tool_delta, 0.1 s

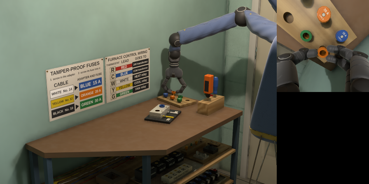R 220 772 2517, -1 100 0, -98 0 19, 23, tips 0 -26 158, 15 20 160, -15 19 159. Camera 808, 0 29 96, 100 1 0

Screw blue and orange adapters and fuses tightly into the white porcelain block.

R507500472500500494485t500504499i500496498m500497499
